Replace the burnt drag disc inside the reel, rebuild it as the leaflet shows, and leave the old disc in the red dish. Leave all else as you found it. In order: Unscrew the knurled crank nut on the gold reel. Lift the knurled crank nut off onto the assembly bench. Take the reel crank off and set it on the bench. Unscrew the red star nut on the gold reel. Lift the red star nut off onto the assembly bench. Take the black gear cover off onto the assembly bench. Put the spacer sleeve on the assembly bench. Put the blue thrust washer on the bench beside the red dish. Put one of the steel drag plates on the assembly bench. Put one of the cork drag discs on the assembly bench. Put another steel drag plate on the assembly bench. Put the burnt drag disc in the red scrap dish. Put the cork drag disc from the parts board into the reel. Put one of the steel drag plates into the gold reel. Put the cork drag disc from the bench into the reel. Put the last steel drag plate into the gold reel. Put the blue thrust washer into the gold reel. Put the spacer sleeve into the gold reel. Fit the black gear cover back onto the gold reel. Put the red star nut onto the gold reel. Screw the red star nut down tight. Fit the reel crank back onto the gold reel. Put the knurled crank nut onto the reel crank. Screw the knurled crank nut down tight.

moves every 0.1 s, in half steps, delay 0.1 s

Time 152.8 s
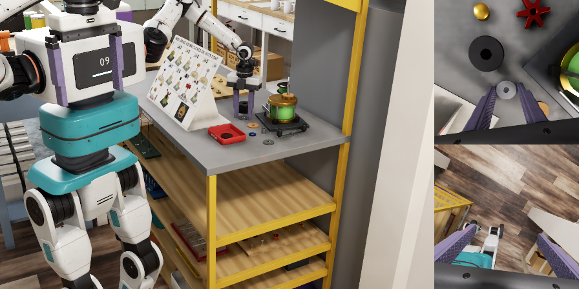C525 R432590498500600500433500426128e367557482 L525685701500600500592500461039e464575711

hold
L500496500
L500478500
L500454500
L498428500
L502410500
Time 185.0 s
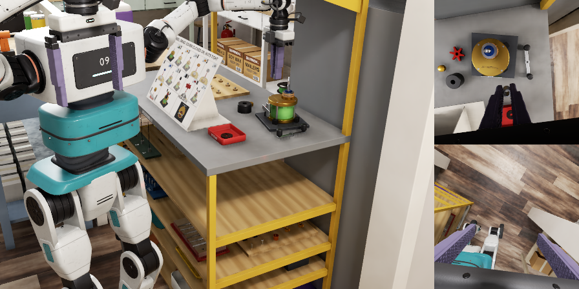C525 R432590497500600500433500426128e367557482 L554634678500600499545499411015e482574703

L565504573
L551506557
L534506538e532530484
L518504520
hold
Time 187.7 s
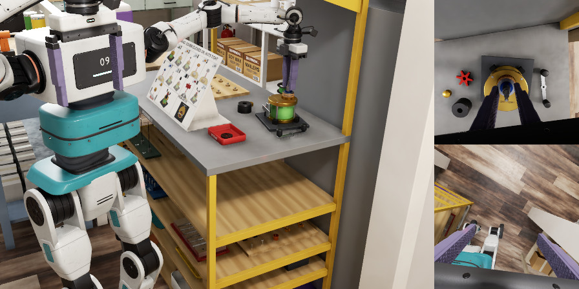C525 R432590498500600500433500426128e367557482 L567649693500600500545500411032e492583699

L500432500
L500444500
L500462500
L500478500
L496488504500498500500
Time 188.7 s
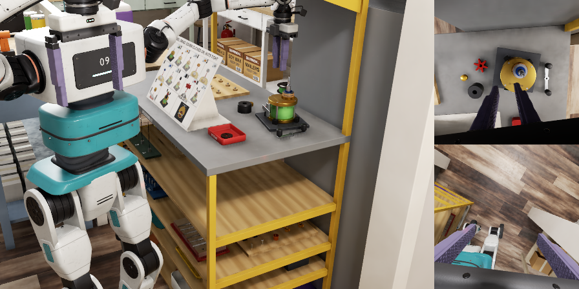C525 R432590498500600500433500426128e367557482 L554635703500600501557500418032e479574705

L425550551498466500540
L434570543498466502539
L444584539500466502500
L452592535500466502500
L454592533500464502500
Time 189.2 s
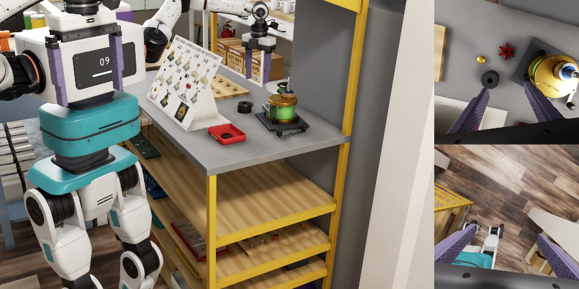C525 R432590498500600500433500426128e367557482 L537652714500600500579500438075e464572710

L456586532500466500500
L464568526502472500500
L476546516502480500500
L488522508500488500500
hold
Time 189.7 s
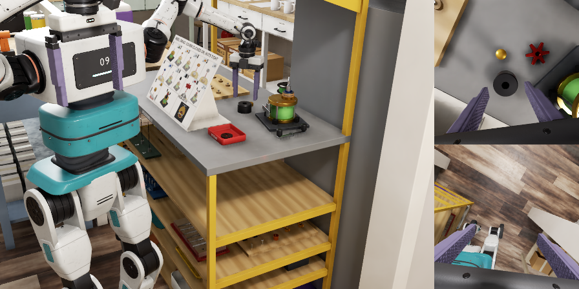C525 R432590498500600500433500426128e367557482 L528671721500600500592500461075e460574711

hold
hold
L500516502
L500536502
L502544500
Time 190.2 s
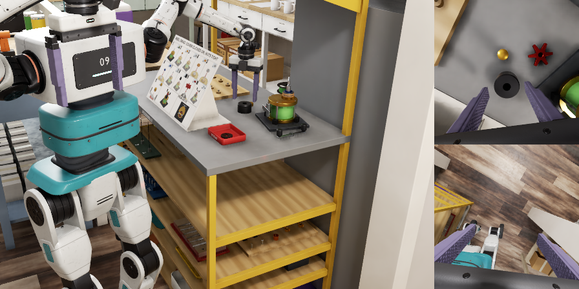C525 R432590497500600500433500426128e367557482 L528673721500600500592500462075e460574711

L502542500
L500532500
L500522498
L500510500
hold
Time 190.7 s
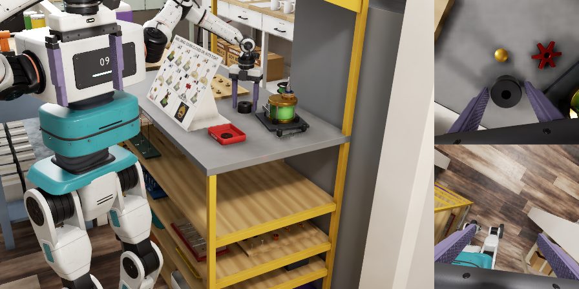C525 R432590498500600500433500426128e367557482 L528683721500600500592500462075e463578711

hold
L500500500500500500460
L500500500500500500460
L500500500500500500460
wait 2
L500500500500500500460
L500500500500500500490
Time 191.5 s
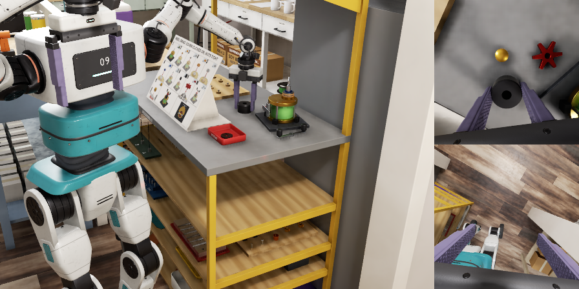C525 R432590498500600500433500426128e367557482 L528683721500600500592500462057e463578711

L500500500500500500490
L500488500500500500490
L500468500
L498442500
L500416498e470478500
L512408490500506500500
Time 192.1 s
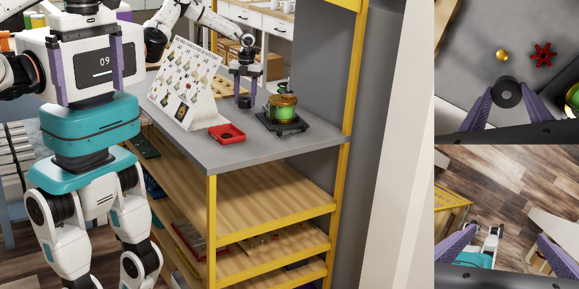C525 R432590498500600500433500426128e367557482 L528675721500600500592500462056e461575711

L534412476500514500500
L546414469500522502500
L546412467500530502500
L546410469500534500500
L548414467498534500500
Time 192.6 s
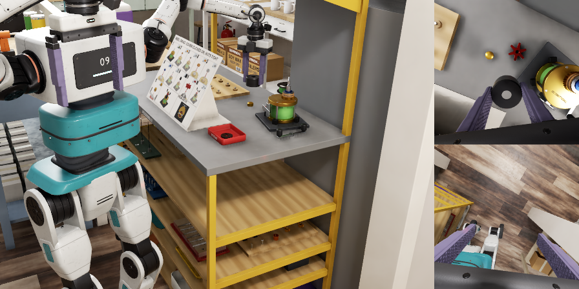C525 R432590498500600500433500426128e367557482 L536650715500600501585501447056e463570709

L558430459498534500500
L573456449500536500500
L583478443500536500500
L589494439500534498500
L577502447500532498500
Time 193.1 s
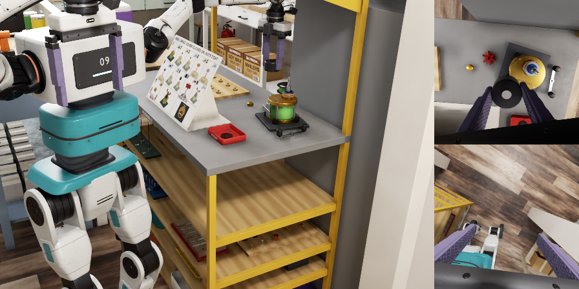C525 R432590498500600500433500426128e367557482 L554633703499600500563500422056e480572704

L556504461500526498500
L534502476500516498500
hold
L504500498500502500500
hold
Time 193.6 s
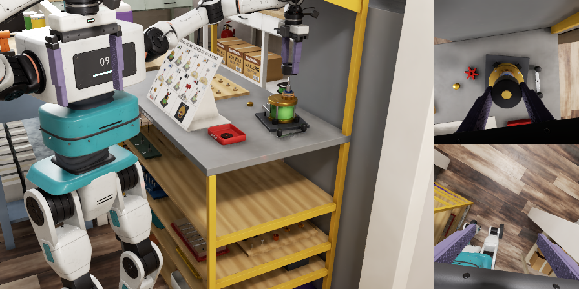C525 R432590498500600500433500426128e367557482 L567634693500600500546500411056e493579697

L500502500
hold
L500500500
L500510500
L500524500
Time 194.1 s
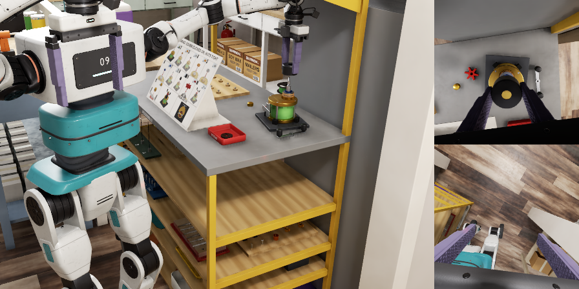C525 R432590498500600500433500426128e367557482 L567634693500600500546500411056e493580697

L500540502
L500554500
L500562500
L500562500500500498500
L500548500
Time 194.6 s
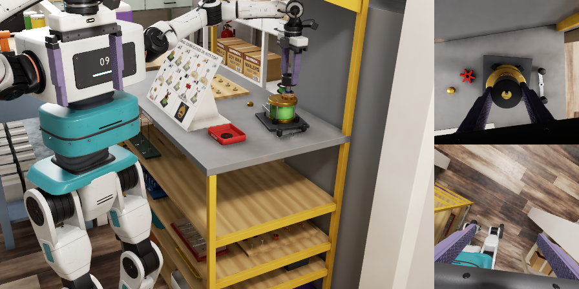C525 R432590498500600500433500426128e367557482 L567646693500600500546500411056e492581698

L500532500
L500524500
L500522500
L500520500
L500518500
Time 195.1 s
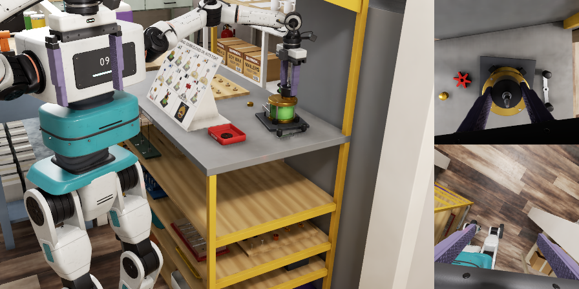C525 R432590498500600500433500426128e367557482 L567656693500600500546500411056e492582699

L500516500
L500512500
L500512502
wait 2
L500504502
L500498502
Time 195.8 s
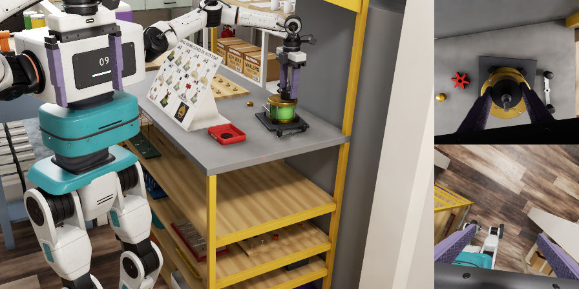C525 R431590497500600500433500426128e367557482 L567658693500600500546500411056e493582698

hold
hold
hold
L500498502500500500518
hold
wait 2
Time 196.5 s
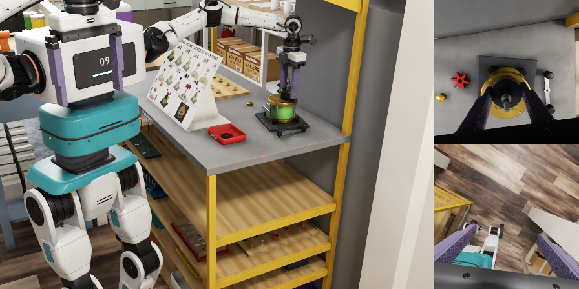C525 R432590498500600500433500426128e367557482 L567658693500600500546500411065e492582699

hold
hold
L500488498
L500468498
L500444500e498500502
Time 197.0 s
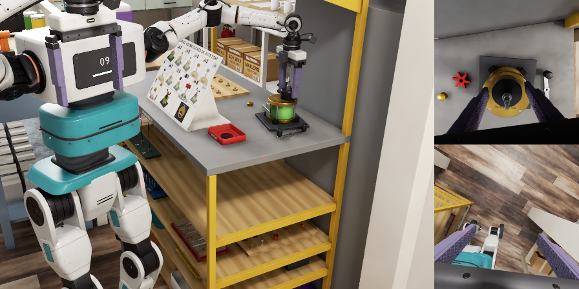C525 R432590498500600500433500426128e367557482 L567656693500600500546500411074e492582699

L500422500
L500420500
L500436500
L500456500
L500470500
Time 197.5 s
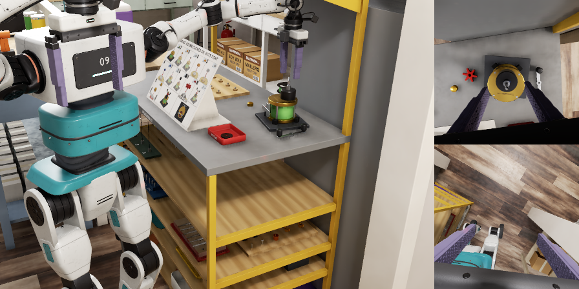C525 R432590498500600500433500426128e367557482 L567636694500600500546500411074e493581698

L492480520500496500495
L477492556500486500500
L465502580500478500500
L461510590500472500500
L465530582500466500500
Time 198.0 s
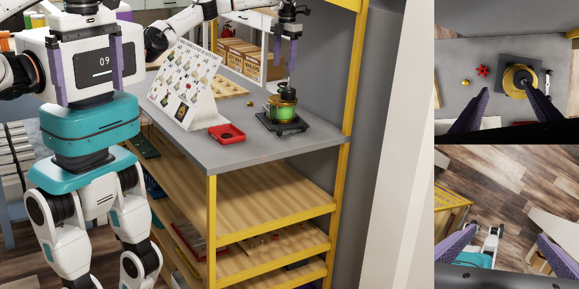C525 R432590498500600500433500426128e367557482 L561634706500600500556500417069e488577700

L471558566500464500500
L479580548502466500500
L486592534502466502500
L488596526500466502500
L490596524500466500500
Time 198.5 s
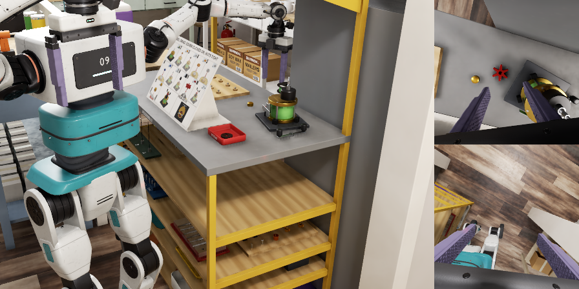C525 R432590498500600500433500426128e367557482 L555654721500600500581500441069e482578704

L492582522502470498500
L494558516502476500500
L496534508500484500500
L498514504
hold
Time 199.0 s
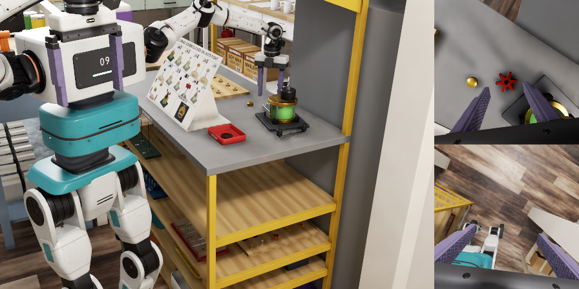C525 R432590498500600500433500426128e367557482 L553671726500600500592500461069e484583704

hold
hold
L500520500
L500540500
L502550500
L502552500
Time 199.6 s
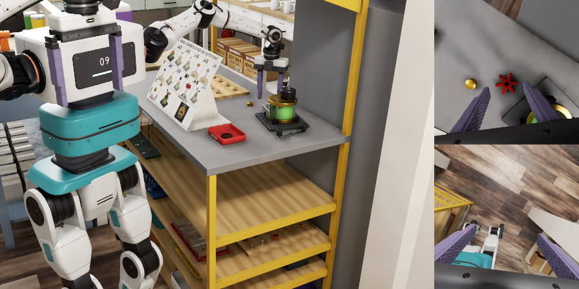C525 R432590498500600500433500426128e367557482 L553675726500600500592500460069e485584704

L500538500
L500522500
L500510500
hold
hold
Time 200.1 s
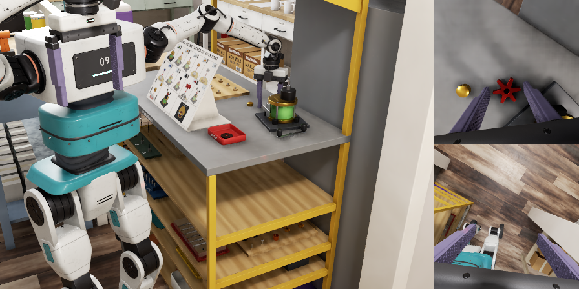C525 R432590498500600500433500426128e367557482 L553684726500600500592500460069e488587703

L500500500500500500460
L500500500500500500460
L500500500500500500460
hold
L500500500500500500460
L500500500500500500490
L500500500500500500490
